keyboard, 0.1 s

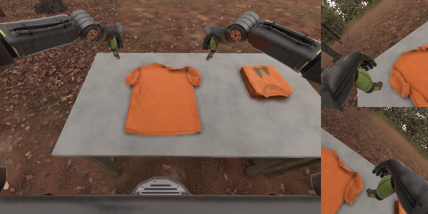R 215 381 577, -11 98 16, -7 -17 98, 50, tips 15 14 124, 21 79 125, 4 79 125, -13 79 122, -28 82 110. L -192 379 584, 10 98 16, -9 17 -98, 50, tips 15 -14 124, 21 -79 126, 4 -79 125, -13 -79 122, -28 -82 109. Base. Head 0 55. Camera 572, 0 82 57, 100 0 0

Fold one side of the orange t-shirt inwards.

R> r1 s1 L> s1 B 10 0 0.0
